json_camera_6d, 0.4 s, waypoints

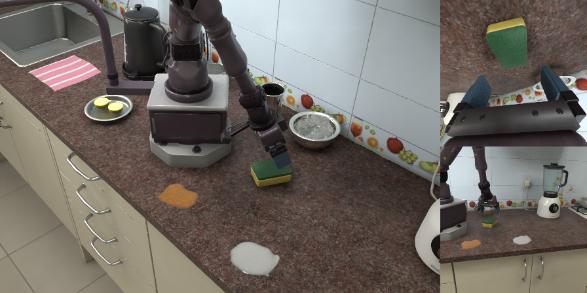R 141 7 1141, 37 66 66, -26 -61 75, 94. Camera 815, 0 -78 -63
{"arm": {"position": [0.141, 0.007, 1.141], "rotation": [-0.893, 0.447, 0.054, -0.259, -0.608, 0.750], "gripper": 0.094}}

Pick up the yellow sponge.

{"arm": {"position": [0.140, 0.012, 1.145], "rotation": [-0.894, 0.446, 0.052, -0.259, -0.607, 0.751], "gripper": 0.094}}
